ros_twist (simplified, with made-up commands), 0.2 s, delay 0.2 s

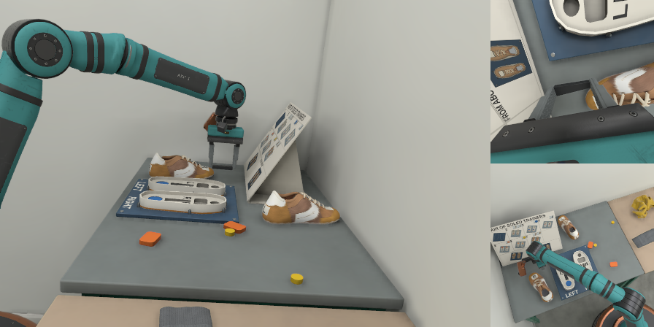R 738 332 67, 0 0 -100, -99 13 0, 65. Camera 461 -898 394, 27 93 -24, 96 -25 10

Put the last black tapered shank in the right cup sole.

twist: {linear: {x: -0.064, y: -0.091, z: 0.007}, angular: {x: 0.00, y: 0.00, z: -1.22}}
gripper: {position: 0.055}
